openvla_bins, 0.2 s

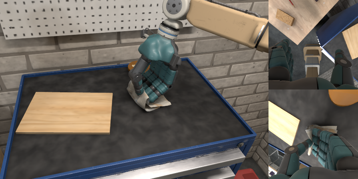R 33 -5 733, -33 83 44, 82 2 58, 0, tips 0 -15 180, 43 7 183, 14 7 184, -14 7 184, -43 7 183. L -366 101 377, -4 80 60, 50 -51 70, 156, tips 0 97 180, 43 -93 183, 14 -93 183, -14 -93 183, -43 -93 183. Camera 1456, 4 -79 -61

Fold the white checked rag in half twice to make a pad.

119 137 129 142 144 109 0 128 128 128 128 128 128 128 128 128 128 128 128 128 128 128 128 128 128 128 128 128 255 128 128 128 128 128 128 128 128 128 128 128 128 128 128 128
